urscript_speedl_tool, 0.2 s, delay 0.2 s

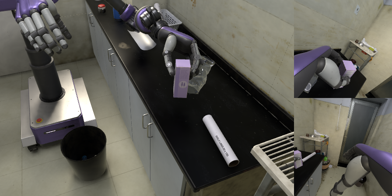R -339 469 911, 48 86 -16, 17 -27 -95, 168, tips 26 -19 216, 37 182 218, 7 183 219, -22 184 213, -49 181 180. L 151 624 904, -4 50 -87, -100 1 5, 55, tips 26 -40 217, 37 -122 220, 7 -122 219, -22 -121 213, -48 -120 191. Camera 1578, 0 65 76, 100 1 0

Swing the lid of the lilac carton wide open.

speedl(in_tool([0.071, 0.073, 0.090, -0.27, 0.38, 0.15]), a=5) # right
rq_move(0) # right
set_thumb([0.000, 0.000, 0.000]) # right
set_index([0.000, 0.000, 0.000]) # right
set_middle([0.000, 0.000, 0.000]) # right
set_ring([0.000, 0.000, 0.000]) # right
set_little([0.000, 0.000, 0.000]) # right
speedl(in_tool([0.066, 0.220, 0.013, -0.33, 0.01, 0.23]), a=5) # left
rq_move(194) # left
set_thumb([0.000, 0.000, 0.000]) # left
set_index([0.000, 0.000, 0.000]) # left
set_middle([0.000, 0.000, 0.000]) # left
set_ring([0.000, 0.000, 0.000]) # left
set_little([0.000, 0.000, 0.000]) # left
